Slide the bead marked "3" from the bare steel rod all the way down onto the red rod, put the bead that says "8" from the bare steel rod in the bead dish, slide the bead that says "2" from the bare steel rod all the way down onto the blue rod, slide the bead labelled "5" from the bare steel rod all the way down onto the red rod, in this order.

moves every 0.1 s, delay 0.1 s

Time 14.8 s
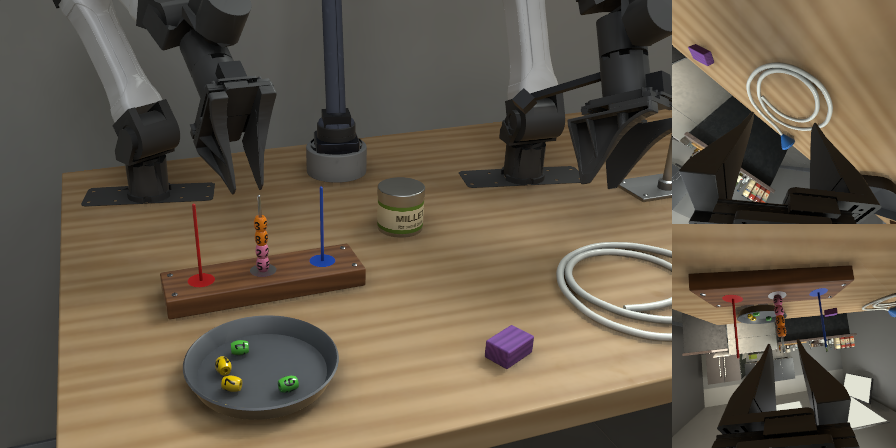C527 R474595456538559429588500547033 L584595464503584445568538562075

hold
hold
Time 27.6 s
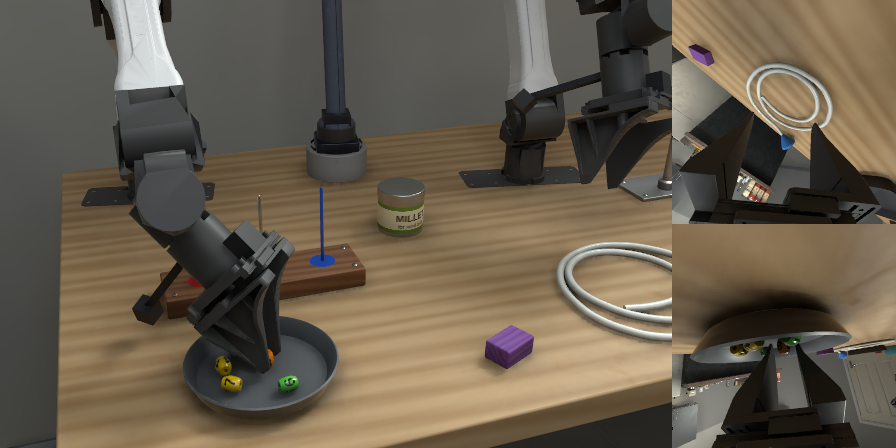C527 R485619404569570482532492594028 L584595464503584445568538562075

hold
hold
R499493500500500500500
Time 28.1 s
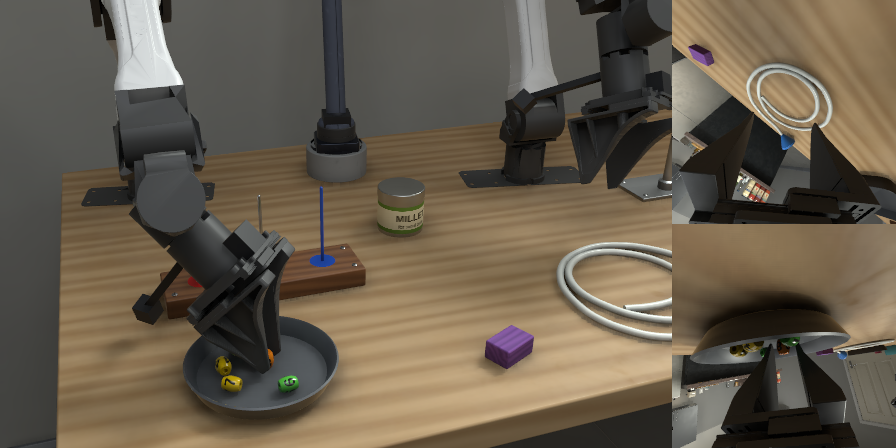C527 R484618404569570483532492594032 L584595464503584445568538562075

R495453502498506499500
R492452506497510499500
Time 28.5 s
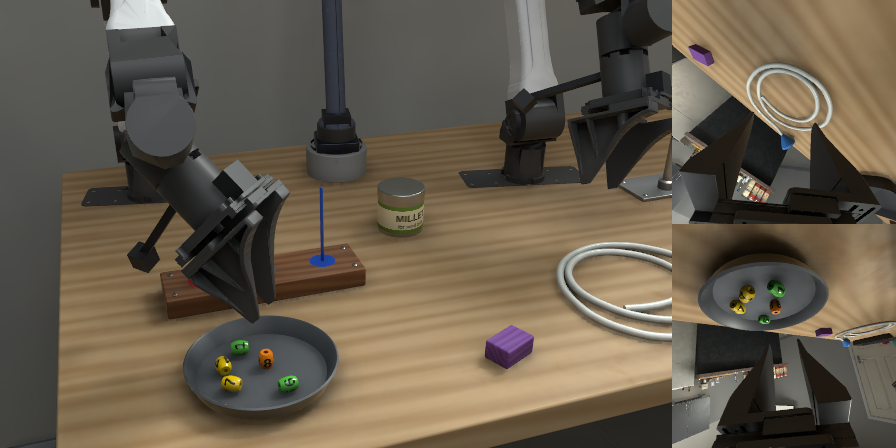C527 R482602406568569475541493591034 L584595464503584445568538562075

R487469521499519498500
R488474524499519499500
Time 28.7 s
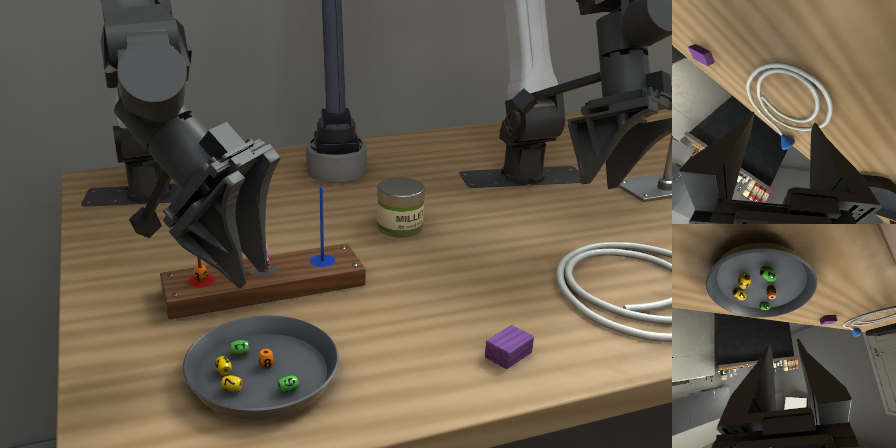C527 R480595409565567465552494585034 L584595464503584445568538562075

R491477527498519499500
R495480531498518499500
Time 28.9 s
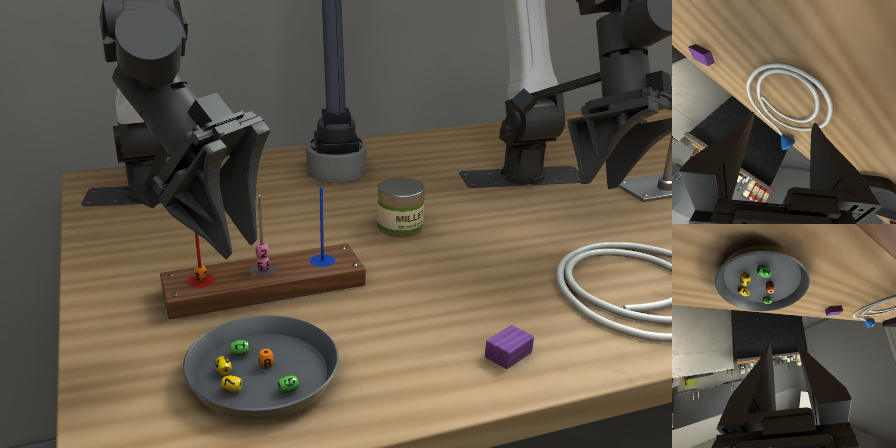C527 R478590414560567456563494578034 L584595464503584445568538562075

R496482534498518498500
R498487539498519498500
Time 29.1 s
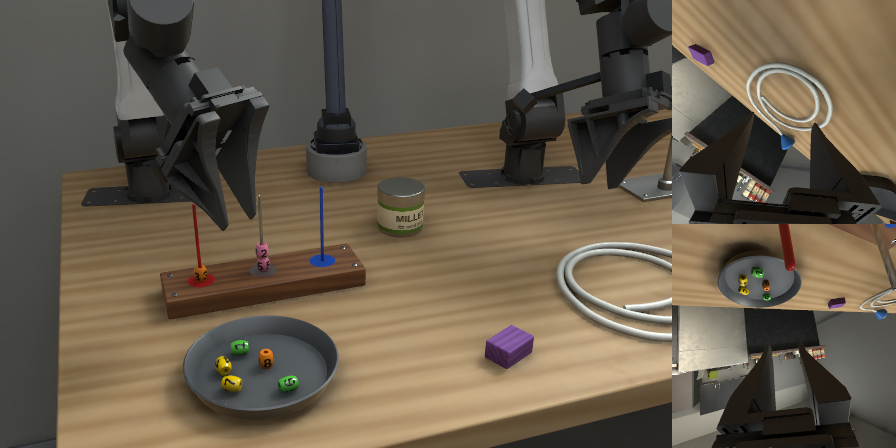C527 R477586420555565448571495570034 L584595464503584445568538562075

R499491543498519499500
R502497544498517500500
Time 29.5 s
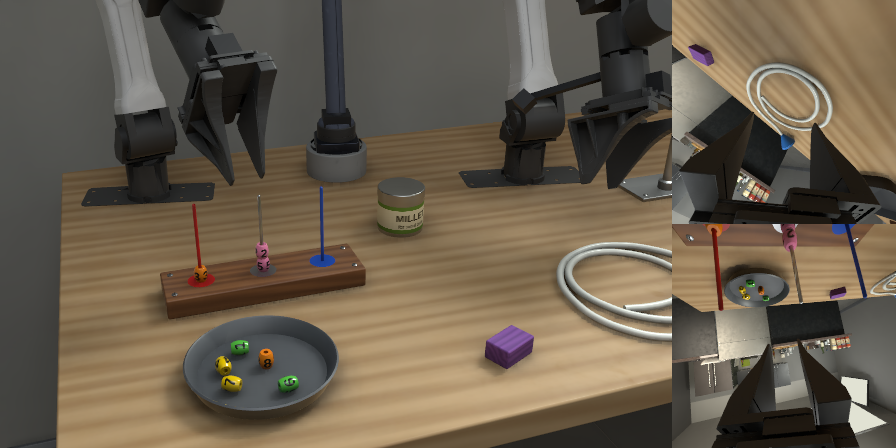C527 R477583436543562434586495551034 L584595464503584445568538562075

R502528520500508500500
R502543510
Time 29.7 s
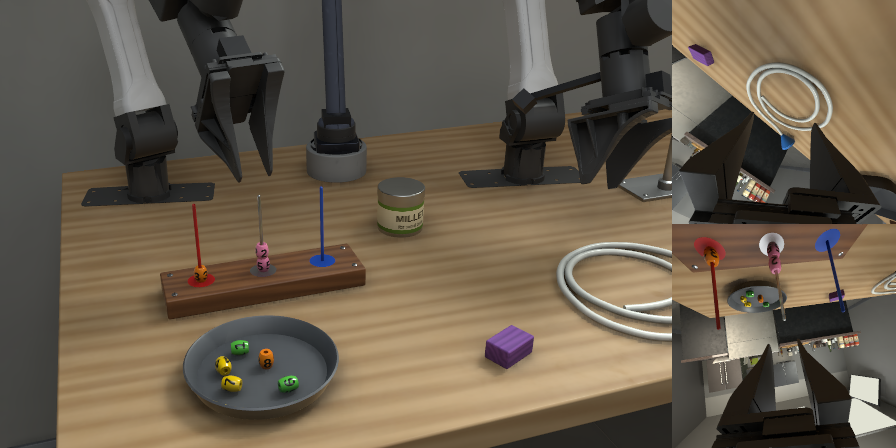C527 R478586442538562431589495545034 L584595464503584445568538562075

R502550503
R502547500
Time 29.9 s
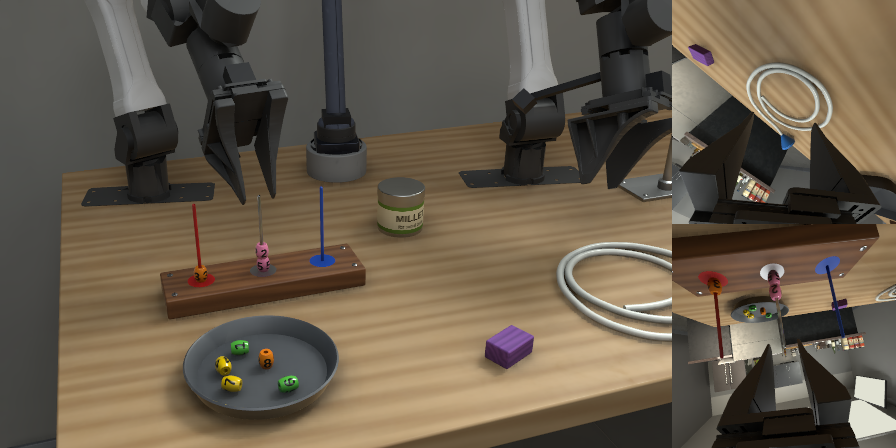C527 R479595443537562431590495543034 L584595464503584445568538562075

R502538499500500499500
R501526500
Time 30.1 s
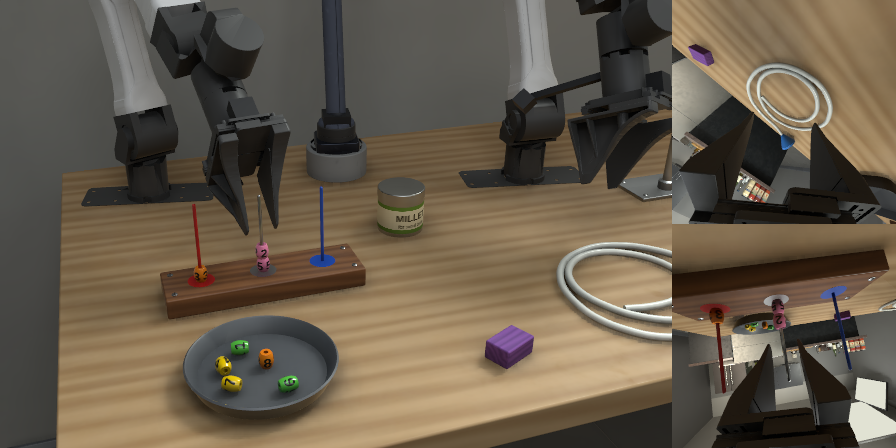C527 R479604443537562430590495543034 L584595464503584445568538562075

R500517501
R498510501
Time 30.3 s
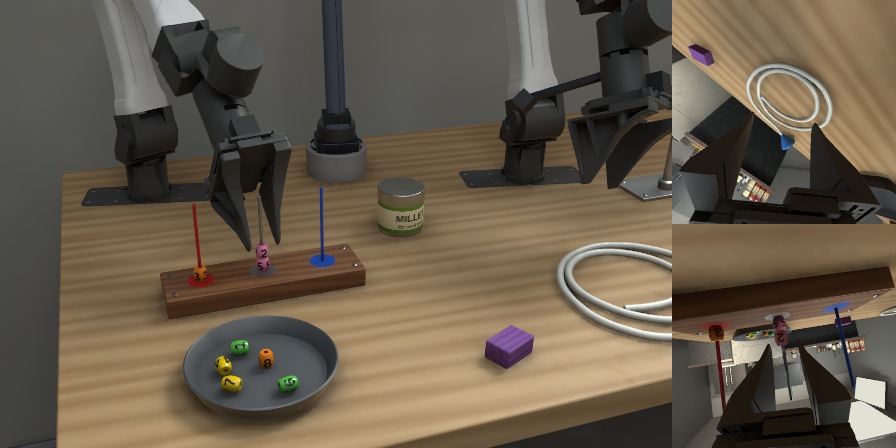C527 R479609443537561430590494543034 L584595464503584445568538562075

R499505501
R500502500
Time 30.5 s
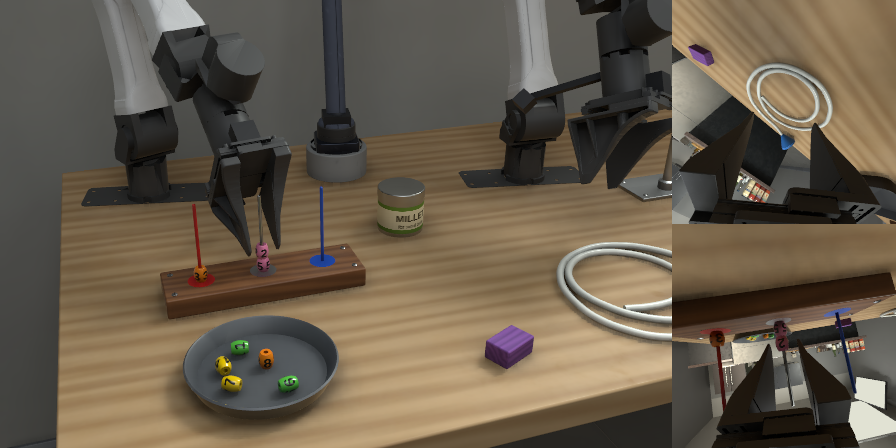C527 R479610443537561430590494543034 L584595464503584445568538562075

R500501499
R500500499
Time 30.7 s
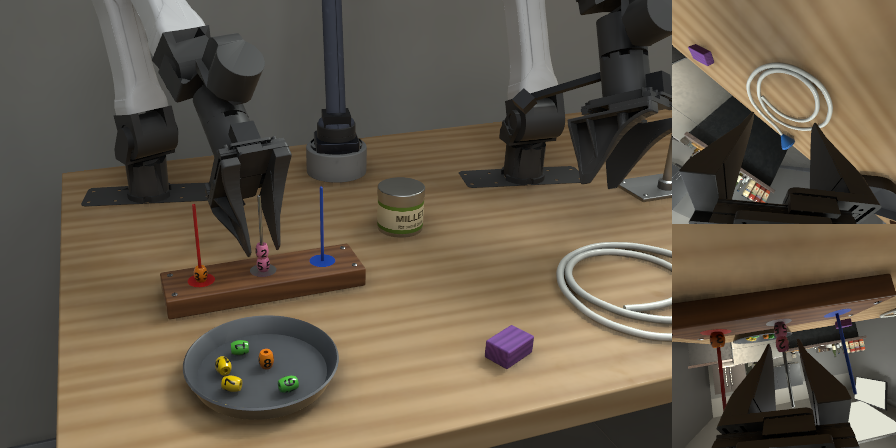C527 R479610443537562430590495543034 L584595464503584445568538562075

R500499499500500500500
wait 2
R501499499500500500477
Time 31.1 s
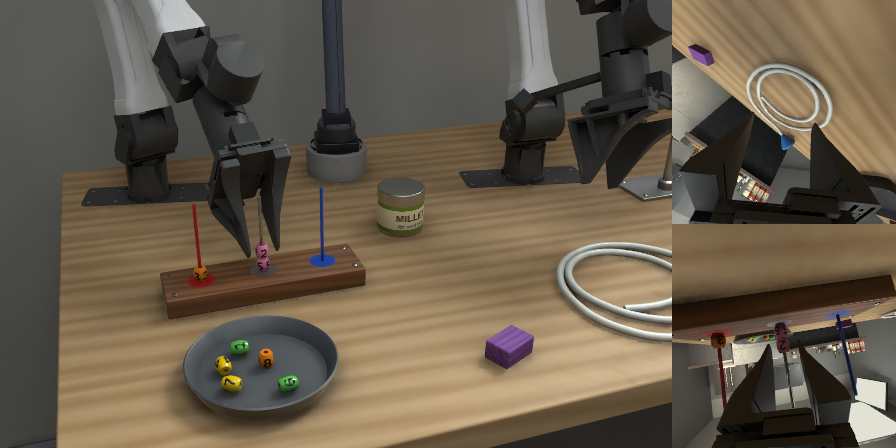C527 R479610443537562431590495543034 L584595464503584445568538562075

hold
hold
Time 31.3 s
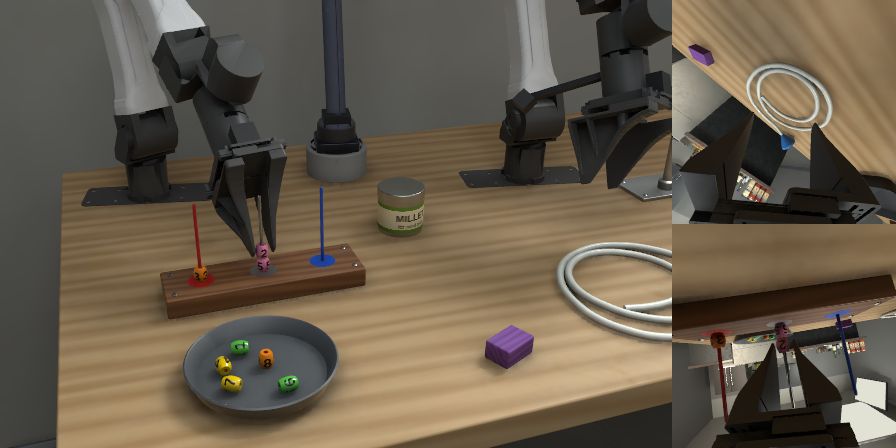C527 R479610443537562431590495543015 L584595464503584445568538562075

hold
R500495499
R500487499500500500495
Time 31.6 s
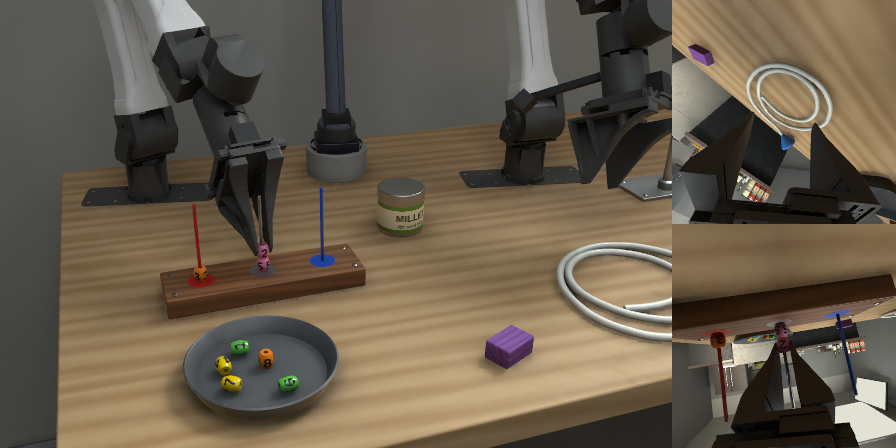C527 R479610443537562430590495543015 L584595464503584445568538562075

R501475500
R501464499499500499500
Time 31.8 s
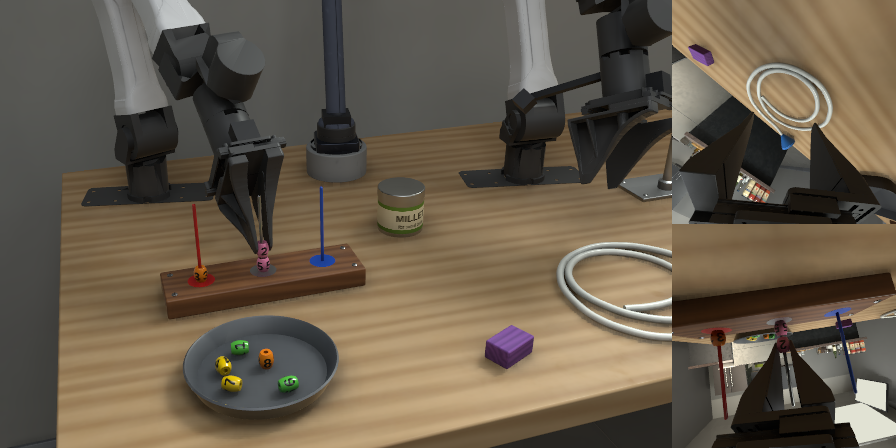C527 R479608443537562431590495543015 L584595464503584445568538562075

R500456498
R502453499
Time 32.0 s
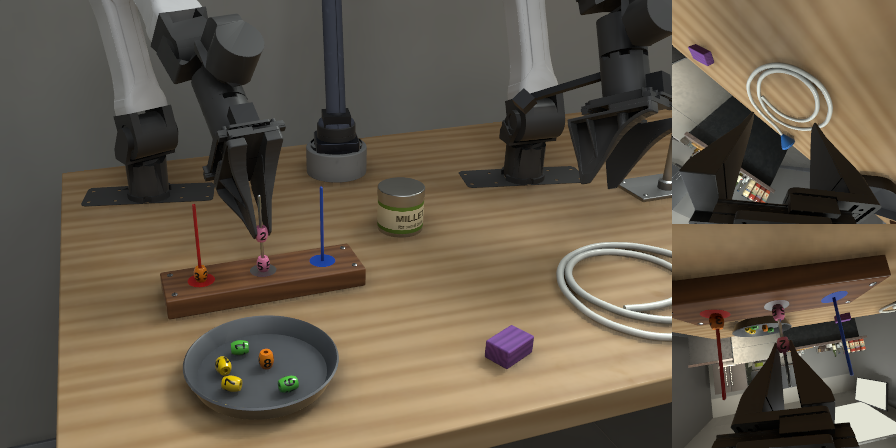C527 R479602443537562431590495543015 L584595464503584445568538562075

R506457500
R513466503499501500500
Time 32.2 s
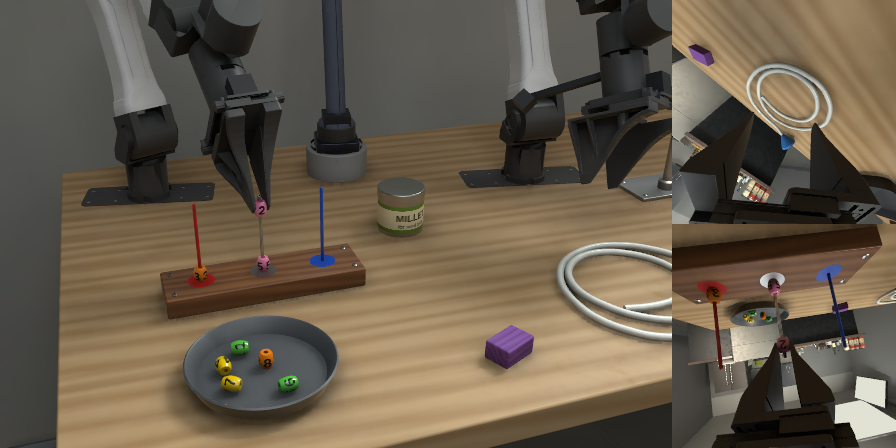C527 R479593443537562431590495543015 L584595464503584445568538562075

R526476507
R539486510
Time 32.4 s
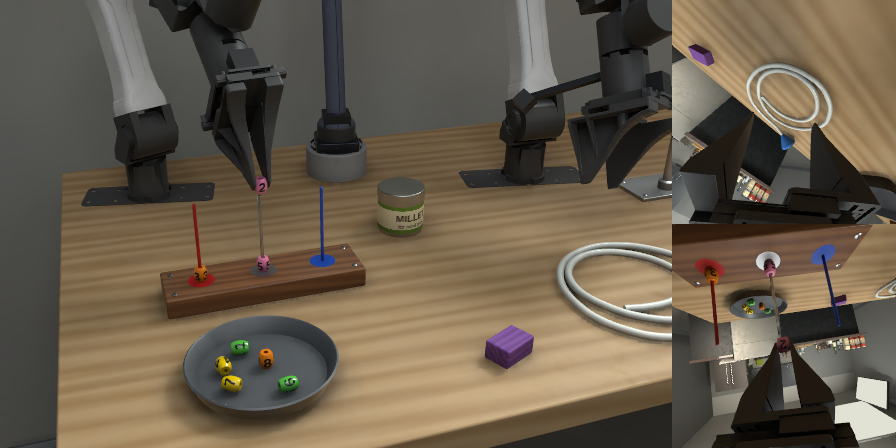C527 R481587444536563431590495542015 L584595464503584445568538562075

R539499510500500500500
R530509509
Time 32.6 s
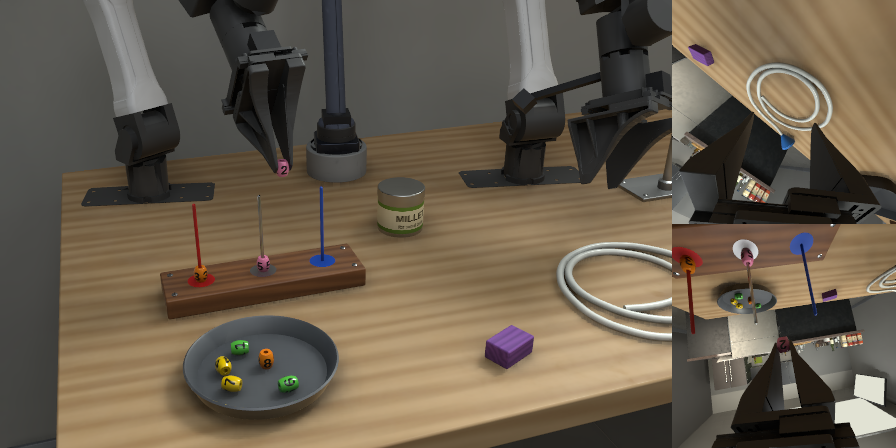C527 R488584446536561430590495543015 L584595464503584445568538562075

R517512505
R509509502
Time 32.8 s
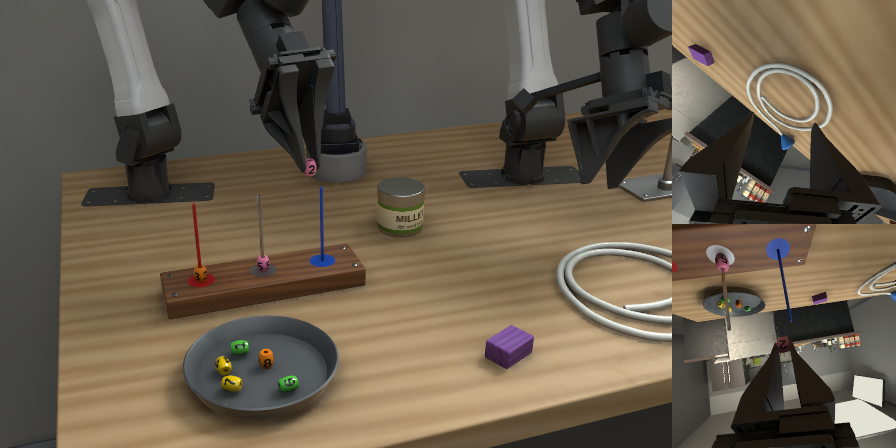C527 R494586448536562431590496543015 L584595464503584445568538562075

R503507501
hold
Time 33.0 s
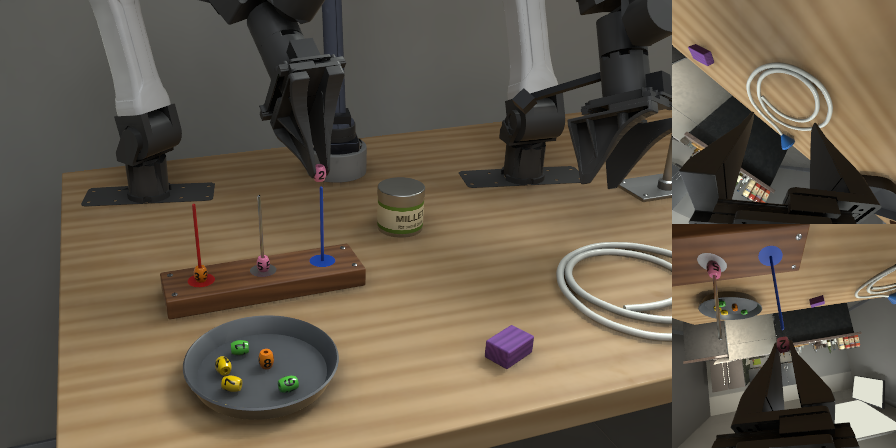C527 R496587448536562430590495543015 L584595464503584445568538562075

R500503500
R501500500
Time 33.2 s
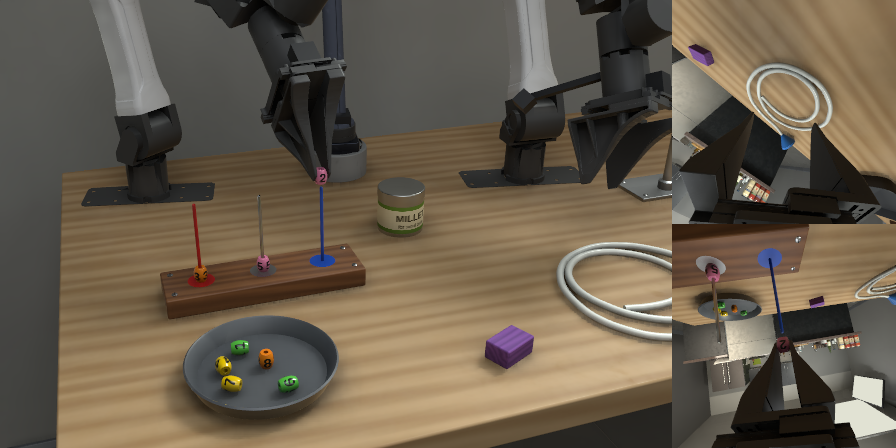C527 R496588448536562430590495543015 L584595464503584445568538562075

hold
hold
R501499499
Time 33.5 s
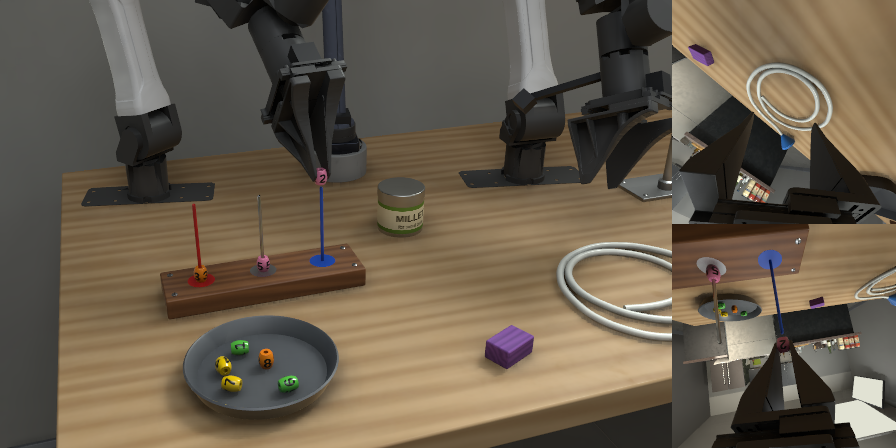C527 R496588448536562430590496543015 L584595464503584445568538562075

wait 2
R501500500
R500502500500501499500
R500504500
R500507501
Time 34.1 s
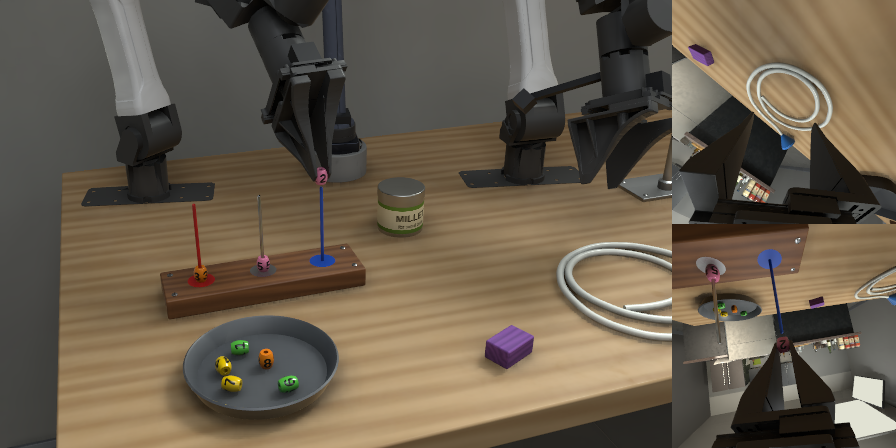C527 R496588448536562430590495542015 L584595464503584445568538562075

R499508500
R500508501
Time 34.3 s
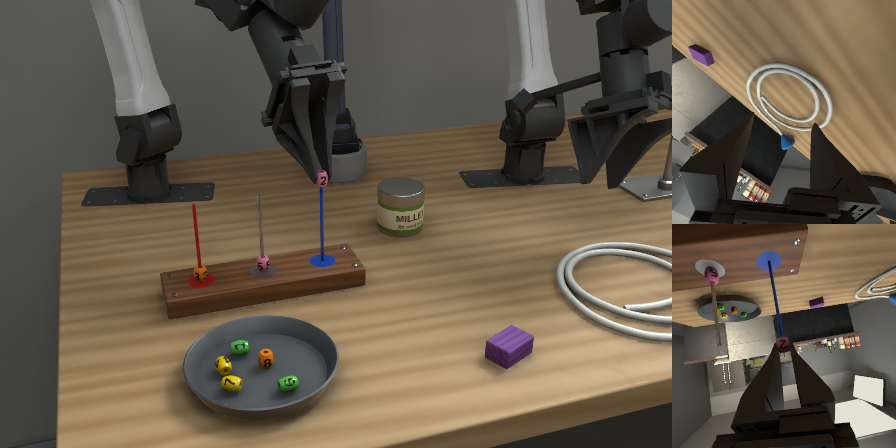C527 R496589448536562430590495542015 L584595464503584445568538562075

R500507500
R499507499
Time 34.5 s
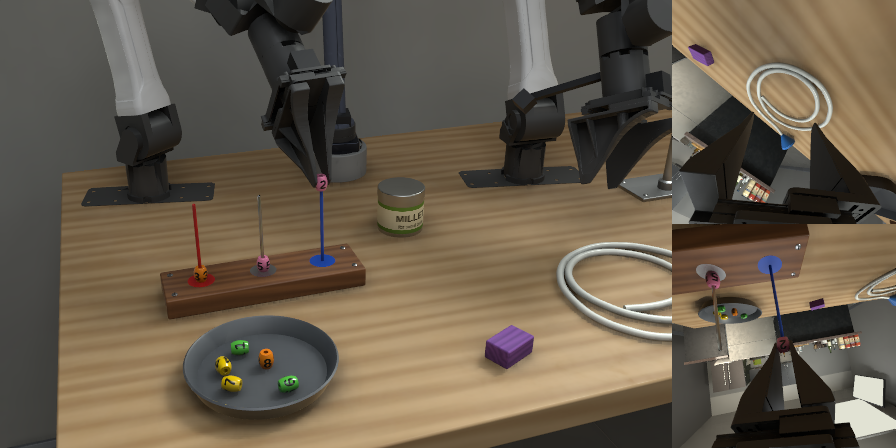C527 R496590449537561430590495543015 L584595464503584445568538562075

R500506501
hold
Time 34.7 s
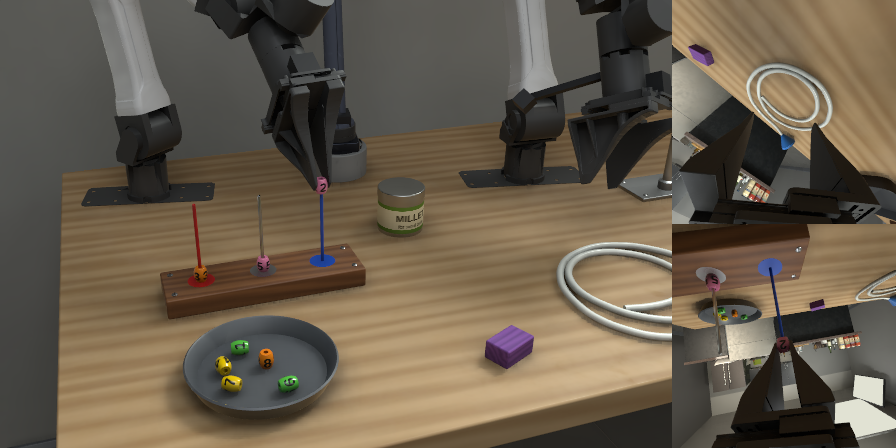C527 R496591448536561430590495542015 L584595464503584445568538562075

hold
hold
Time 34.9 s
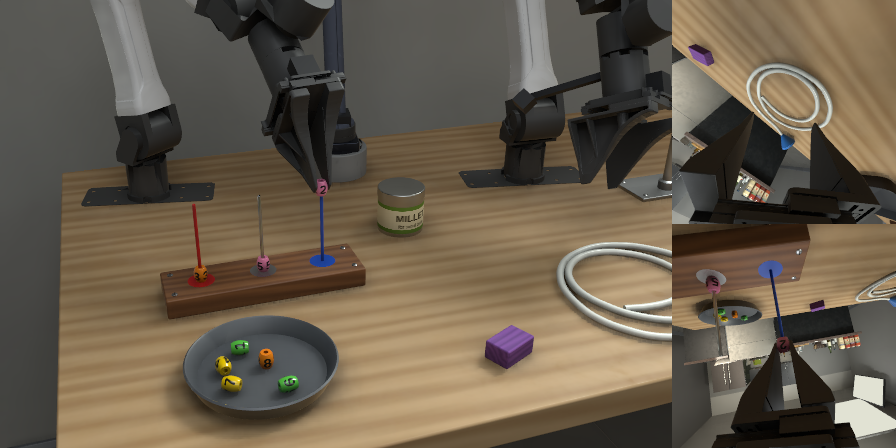C527 R496592449537561430590495543015 L584595464503584445568538562075

R500511500
R501521500
R500534499500500501500
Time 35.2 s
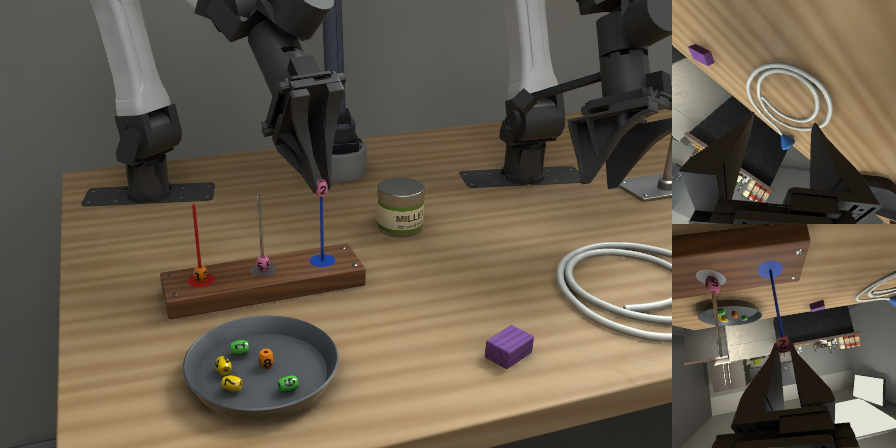C527 R496593449537561430590494543015 L584595464503584445568538562075

R499540498
R499541499499500501500
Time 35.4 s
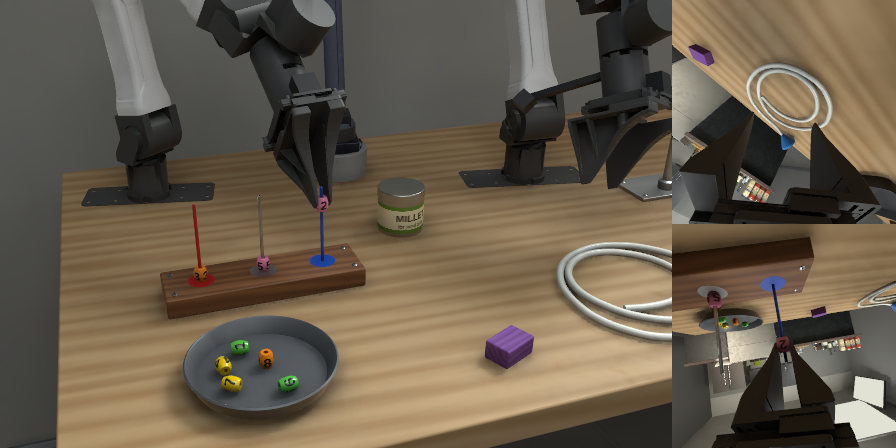C527 R496599448536562430590495543015 L584595464503584445568538562075

R500535499
R499526499
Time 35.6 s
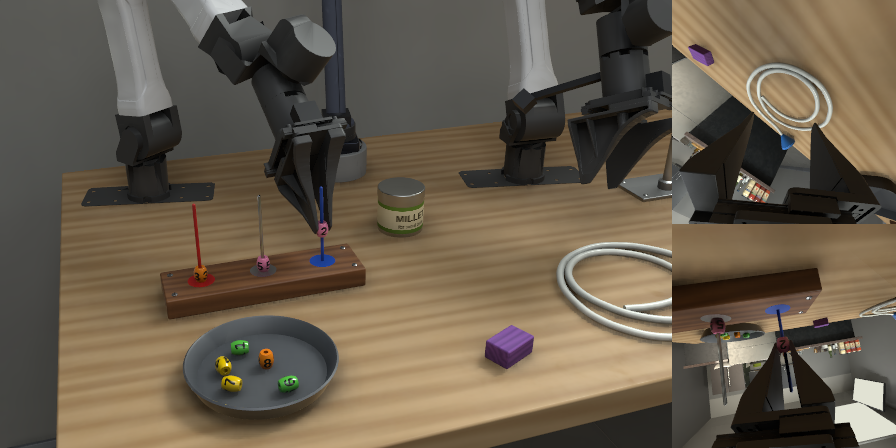C527 R496607449536562430590496543015 L584595464503584445568538562075

R499517499
hold
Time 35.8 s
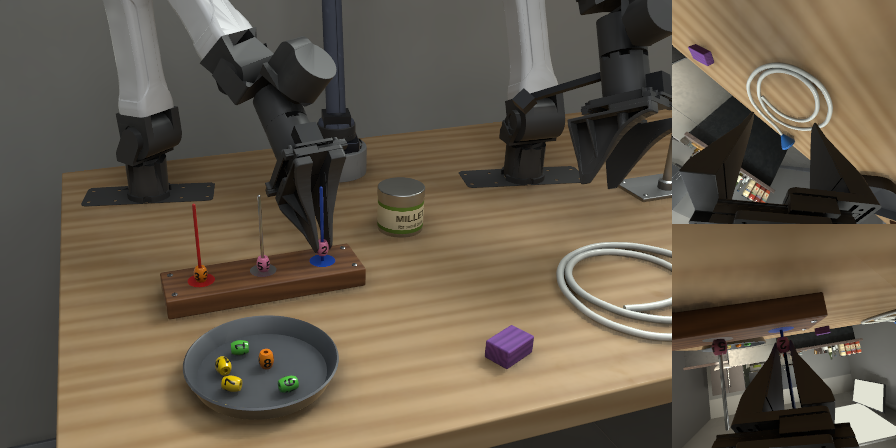C527 R497613449536562430590496543015 L584595464503584445568538562075

R498504498500500501519
hold
